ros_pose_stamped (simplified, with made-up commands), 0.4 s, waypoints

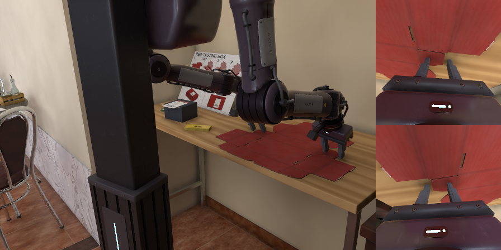R 494 -328 17, 42 -3 -91, 26 96 8, 44. L 581 -18 17, 37 -19 -91, 26 96 -9, 44. Base. Camera -561 -536 481, 75 58 -33, 59 -80 -6
right_pose: {position: {x: 0.4943, y: -0.3285, z: 0.0172}, orientation: {x: 0.140, y: 0.967, z: 0.013, w: 0.213}}
right_gripper: {position: 0.0443}
left_pose: {position: {x: 0.5812, y: -0.0183, z: 0.0174}, orientation: {x: 0.121, y: 0.969, z: -0.072, w: 0.202}}
left_gripper: {position: 0.0439}
base: {forward: 0.0000, left: 0.0000, turn_left: 0.000}

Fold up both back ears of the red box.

right_pose: {position: {x: 0.4982, y: -0.3179, z: 0.0150}, orientation: {x: 0.137, y: 0.967, z: 0.018, w: 0.212}}
right_gripper: {position: 0.0444}
left_pose: {position: {x: 0.5782, y: -0.0295, z: 0.0153}, orientation: {x: 0.121, y: 0.970, z: -0.075, w: 0.199}}
base: {forward: 0.0001, left: 0.0000, turn_left: 0.000}
